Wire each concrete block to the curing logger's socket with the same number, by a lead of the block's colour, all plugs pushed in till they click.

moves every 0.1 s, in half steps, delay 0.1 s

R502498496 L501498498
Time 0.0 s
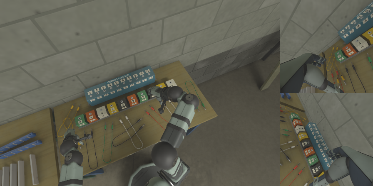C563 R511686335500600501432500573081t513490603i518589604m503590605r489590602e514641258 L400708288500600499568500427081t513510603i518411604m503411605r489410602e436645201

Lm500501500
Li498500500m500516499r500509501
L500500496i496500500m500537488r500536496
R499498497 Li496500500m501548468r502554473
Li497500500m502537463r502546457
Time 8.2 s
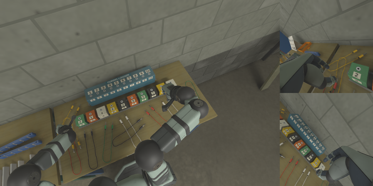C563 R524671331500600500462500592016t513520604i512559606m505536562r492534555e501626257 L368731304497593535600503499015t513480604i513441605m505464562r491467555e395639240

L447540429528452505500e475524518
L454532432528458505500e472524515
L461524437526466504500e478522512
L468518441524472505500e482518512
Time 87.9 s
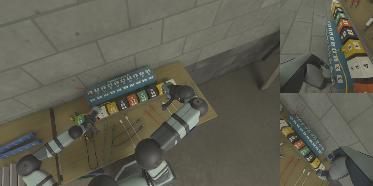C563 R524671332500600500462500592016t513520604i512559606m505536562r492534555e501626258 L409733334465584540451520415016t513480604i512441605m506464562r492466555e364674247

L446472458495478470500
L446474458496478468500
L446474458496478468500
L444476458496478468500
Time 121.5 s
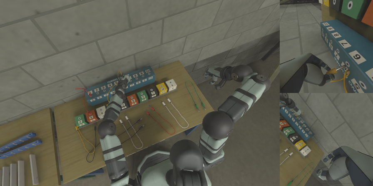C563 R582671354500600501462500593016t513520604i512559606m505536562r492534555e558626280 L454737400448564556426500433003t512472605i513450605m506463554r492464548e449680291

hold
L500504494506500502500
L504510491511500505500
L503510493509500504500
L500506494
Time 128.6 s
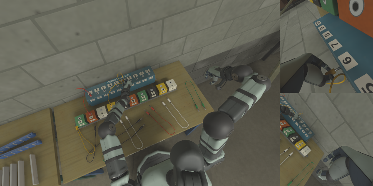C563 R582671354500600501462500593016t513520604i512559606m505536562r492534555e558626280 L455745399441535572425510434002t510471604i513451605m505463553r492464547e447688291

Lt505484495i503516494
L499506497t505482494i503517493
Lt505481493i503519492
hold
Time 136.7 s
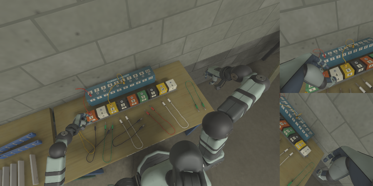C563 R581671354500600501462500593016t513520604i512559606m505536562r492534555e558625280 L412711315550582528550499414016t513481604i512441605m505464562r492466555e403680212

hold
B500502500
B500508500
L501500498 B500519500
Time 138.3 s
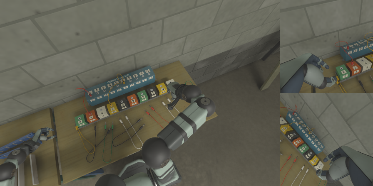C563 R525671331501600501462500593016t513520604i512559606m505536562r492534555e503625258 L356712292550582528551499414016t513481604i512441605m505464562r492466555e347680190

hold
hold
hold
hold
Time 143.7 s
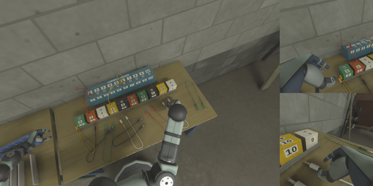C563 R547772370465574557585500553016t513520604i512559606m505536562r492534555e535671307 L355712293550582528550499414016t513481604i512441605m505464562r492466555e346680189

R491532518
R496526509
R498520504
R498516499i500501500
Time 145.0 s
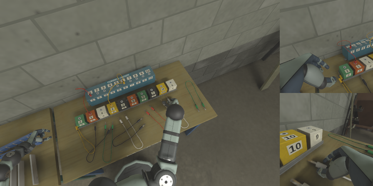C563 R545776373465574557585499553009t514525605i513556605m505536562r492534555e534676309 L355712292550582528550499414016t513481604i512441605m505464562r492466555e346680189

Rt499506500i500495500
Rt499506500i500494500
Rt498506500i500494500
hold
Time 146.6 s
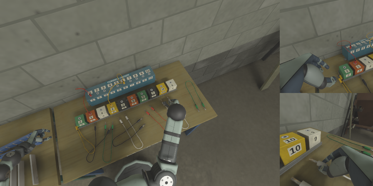C563 R546770368465575556585500553002t513530605i513552606m505537555r492534549e534670307 L355711292550582528550499414016t513481604i512441605m505464562r492466555e346680189

R502456479495488481500e477458488
R502452479492482473500
R502454479491480470500
R503452482491480470500
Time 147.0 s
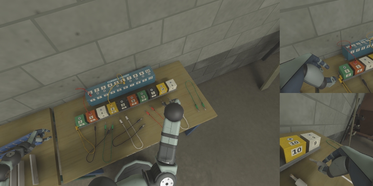C563 R546762365473583549577489562002t513530605i513552606m505538554r492535548e528660304 L355711292550582528550499414016t513481604i512441605m505464562r492466555e346680189

R504452484489480469500
R503452488489480469500
R501450492489480469500
R502450496491480470500
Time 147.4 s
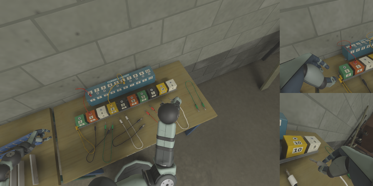C563 R547751362488592538562477575002t513530605i513552606m505538554r492535548e521652299 L355711292550582528550499414016t513481604i512441605m505464562r492466555e346680189

R503450499491480468500
R502452505491480468500
R501452513489480469500
R502456522489480469500
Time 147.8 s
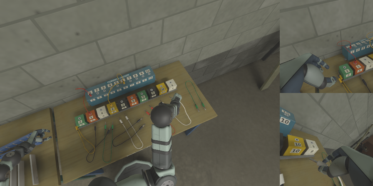C563 R547742363502595531546471584002t513530605i513552606m505538554r492535548e513646295 L355711292550582528550499414016t513481604i512441605m505464562r492466555e346680189

R503460529491480470500
R503470536491480470500
R501476539489480468500t502508498
R499484545491480468500
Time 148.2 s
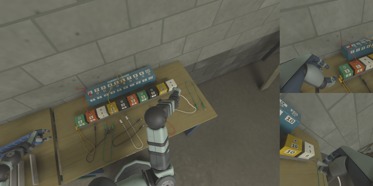C563 R548735370520594526526469592002t513530605i513552606m505538554r492535548e507646294 L355711292550582528550499414016t513481604i512441605m505464562r492466555e346680189

R498490547491480470500
R500496548491480470500
R500502548491480470500
R499508545491480470500
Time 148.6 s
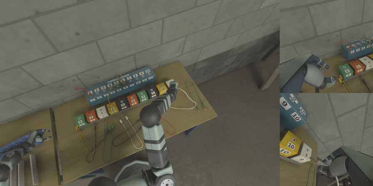C563 R548734381537590523506473596002t515530605i513552606m505538554r492535548e502652299 L355711292550582528550499414016t513481604i512441605m505464562r492466555e346680189

R499510545489480468500
R497514544489480468500
R497516544491478470500t499507497
R498518542491480470500
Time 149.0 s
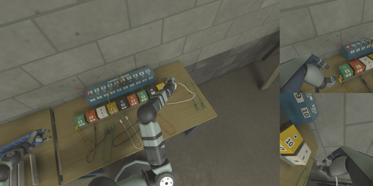C563 R547737391554581524486481597002t515530605i513552606m505538554r492535548e499662304 L355712292550582528550499414016t513481604i512441605m505464562r492466555e346680189

R499522540491480468500
R497526540491480470500
R497526538491480470500
R499524534492482473500
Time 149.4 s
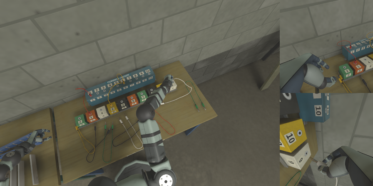C563 R547742399567569527469493595002t514530604i513552606m505538554r492535548e498673308 L355711292550582528550499414016t513481604i512441605m505464562r492466555e346680189

R499522530494486478500
R500518522496492488500
R501512513
R501504507
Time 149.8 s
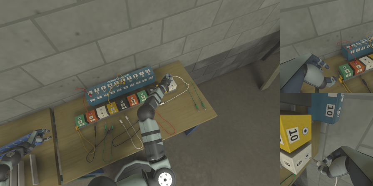C563 R546746405572563529462500593002t514530604i513552606m505538554r492535548e499680310 L355711292550582528550499414016t513481604i512441605m505464562r492466555e346680189

hold
hold
hold
hold
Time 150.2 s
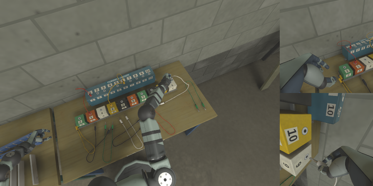C563 R546746405572563529462500593002t514530604i513552606m505538554r492535548e499681311 L355711292550582528550499414016t513481604i512441605m505464562r492466555e346680189

hold
hold
R501504498502500494500
R499510497504500491500
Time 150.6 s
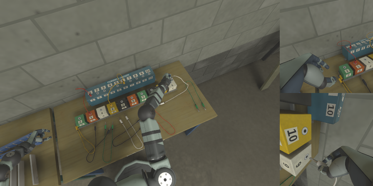C563 R546746405573561530462500593002t514530604i513552606m505538554r492535548e498681311 L355711292550582528550499414016t513481604i512441605m505464562r492466555e346680189

R499514497
R499514497
R501512498
R503508499
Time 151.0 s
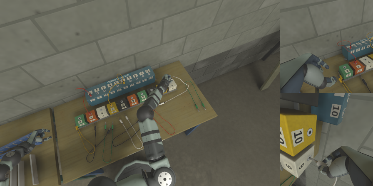C563 R546749405574560530462500593002t514530604i513552606m505538554r492535548e497684311 L355712292550582528550499414016t513481604i512441605m505464562r492466555e346680189

R503504499
hold
hold
hold
R502500496503500499500t500509498i502491497r500501500
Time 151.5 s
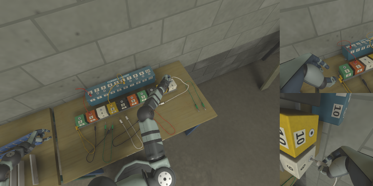C563 R546750405574560530462500593002t514530604i513552606m505538554r492535548e498685311 L355711292550582528550499414016t513481604i512441605m505464562r492466555e346680189

R502504496i502490497m500500499r500501499
R501510498503500499500
R501514498t500510497
R501516498m500500499
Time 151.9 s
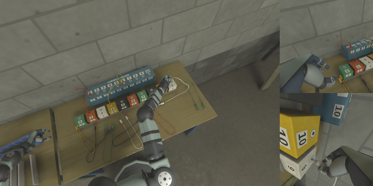C563 R546751405575558531462499593002t514530605i514552605m505538554r492536547e497686311 L355711292550582528550499414016t513481604i512441605m505464562r492466555e346680189

R502518496t501511496
R504520495t502513496i501488496
R506522496t503514495i502485495
Rt503516494i503483494
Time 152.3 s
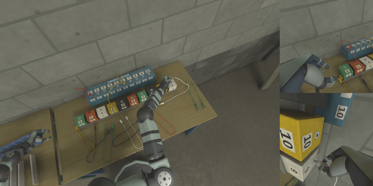C563 R546753405575558532462498593002t512531605i513552605m505538553r492536547e497688311 L355712292550582528550499414016t513481604i512441605m505464562r492466555e346680189

Rt504518493i504482493
Rt504519492i504480492
R503510497
Ri499479491
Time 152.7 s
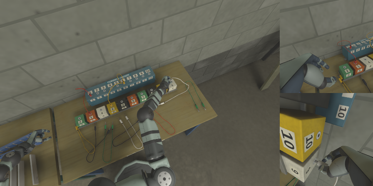C563 R546754405575558532462498592000t513532604i521551606m505538553r492536547e497689312 L355712292550582528550499414016t513481604i512441605m505464562r492466555e346680189

Rt505519492i494481491
Rt507517493
R508498497t505508497i502492497
R510490497t502500500i508499500
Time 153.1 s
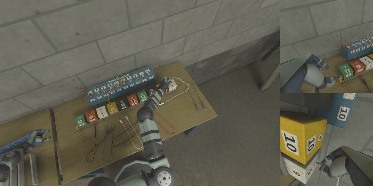C563 R545755405575559532462499592000t510531604i514549605m505538553r492536547e497689311 L355712292550582528550499414016t513481604i512441605m505464562r492466555e346680189

R509490499t501500500i508500500
R507492499t499499500i504500500
R506480502498500506500t498499500i501500500
R508462507493500512500t500501500i499500500m500499505r500498505
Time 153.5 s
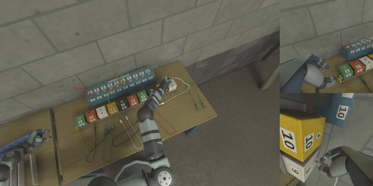C563 R546753405575559531462499593002t512530604i523551605m505538553r492536547e498686311 L355711292550582528550499414016t513481604i512441605m505464562r492466555e346680189

R508464507494500510500t502508498i493497498m500499509r500498507
Rt503517494i492490495m500499506r500499505
Rt503521491i495484493m500501500r500501499
R500500500499500502500m500500497r500500498
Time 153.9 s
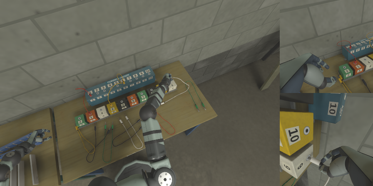C563 R547748406571564529462500593000t513535603i516549604m505536560r492534553e501683311 L355711292550582528550499414016t513481604i512441605m505464562r492466555e346680189

Rr500500498
Rm500500497r500500498
Ri502487495
R498500499t503517493r500500498
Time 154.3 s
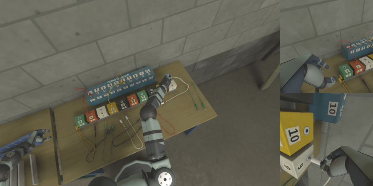C563 R547748406571565529462500593000t512536603i515548603m505537556r492535550e501683312 L355711292550582528550499414016t513481604i512441605m505464562r492466555e346680189

R498508499m500500498r500501498
R499518497i501487494
R500528496t503518492i501486494m500501498
R500536496i500486494r500501499
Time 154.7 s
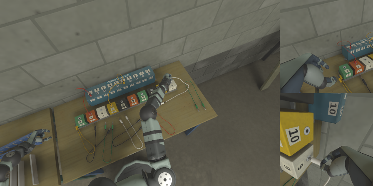C563 R547749406571563530462499593000t511536603i516547604m506537553r492536548e501684312 L355711292550582528550499414016t513481604i512441605m505464562r492466555e346680189

R498546495
R499556493
R500560494
R500564494
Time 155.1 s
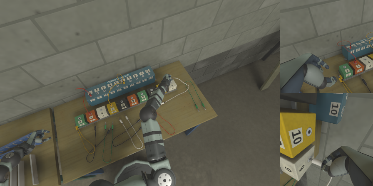C563 R547752406572563531462498593000t508537603i514547603m506538553r492536547e502688312 L355711291550582528550499414016t513481604i512441605m505464562r492466555e346680189

R498546495
R497546492
R498536495
R497522497
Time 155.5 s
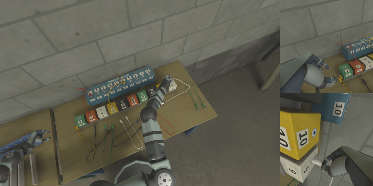C563 R547752406571563531462497593000t508537603i514547603m506538553r492536547e502688312 L355711291550582528550499414016t513481604i512441605m505464562r492466555e346680189

R499510497
R498496499
R498492499
R496494498
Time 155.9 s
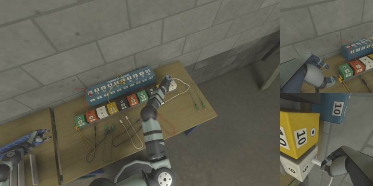C563 R548752407571564529463500593000t511536603i514545603m506538553r492536547e502685312 L355712293550582528550499414016t513481604i512441605m505464562r492466555e346680189

hold
hold
hold
hold
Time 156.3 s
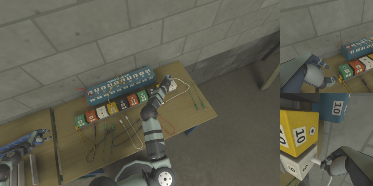C563 R548752406571564529463500593000t512537603i514545603m506538553r492536547e502685312 L355711292550582528550499414016t513481604i512441605m505464562r492466555e346680189

R494494500t503512494i502492496m500500501r500499501
R494496500t502499499i500502500m500498503r500499504
Rt501486501i499511502m500498506r500499505
Rt500483501i498513502m500499505
R493496495t500483501i498513502m500500504r500499505
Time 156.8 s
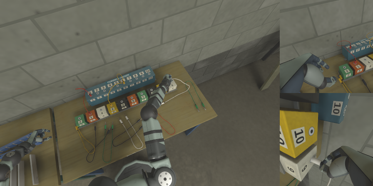C563 R547751407571564529462500593005t513527604i513553604m506536558r492535551e502685312 L355711292550582528551499414016t513481604i512441605m505464562r492466555e346680189

R491486490t500490501i499506501e484494496
R485472485t500497501m500500502r500499503
R473460476m500500502
R466454467499500502500t500502500
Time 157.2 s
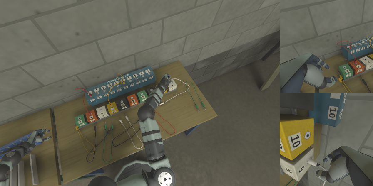C563 R543746404571565529462500593017t513518605i512559605m506536560r492534555e496680310 L355711292550582528551499414016t513481604i512441605m505464562r492466555e346680189

R462454461497500512500m500500502
R461456458493502523500
R463458459490504530500
R464460457487504536500
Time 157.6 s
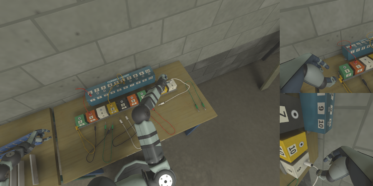C563 R534737396561575525463499593015t513520604i512559606m506536562r492534555e493666304 L355711292550582528550499414016t513481604i512441605m505464562r492466555e346680189

R464464455487502538500
R464464455487502538500
R464466455487504536500
R465466453489504539500
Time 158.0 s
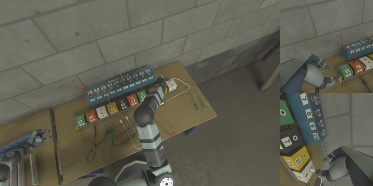C563 R526730386540590517466498594015t513520604i512559606m506536562r492534555e498653297 L355711292550582528550499414016t513481604i512441605m505464562r492466555e346680189

R465468453489504539500
R466468451487502538500
R466470451487502536500
R466470451487504536500
